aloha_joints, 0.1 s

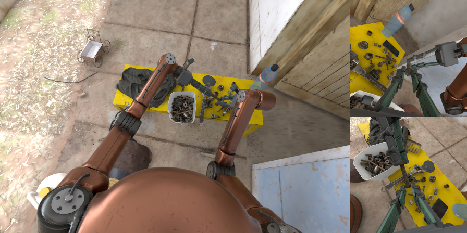R joints 42 -6 16 111 12 -111 112, 687 -187 613, 37 37 -85, 91 -35 24, 20. L joints 64 12 -13 63 86 -87 152, 715 -98 639, -23 -87 -43, -77 -11 63, 21. Torso joints 158. Camera 249 8 1422, 36 5 -93, 15 -99 0
[1.109, 0.207, -0.234, 1.099, 1.496, -1.523, 2.651, 0.15, 0.736, -0.105, 0.275, 1.930, 0.218, -1.933, 1.963, 0.14, 0.158]

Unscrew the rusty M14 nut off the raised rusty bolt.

[1.111, 0.207, -0.234, 1.095, 1.497, -1.523, 2.649, 0.23, 0.735, -0.105, 0.276, 1.931, 0.219, -1.933, 1.963, 0.00, 0.158]
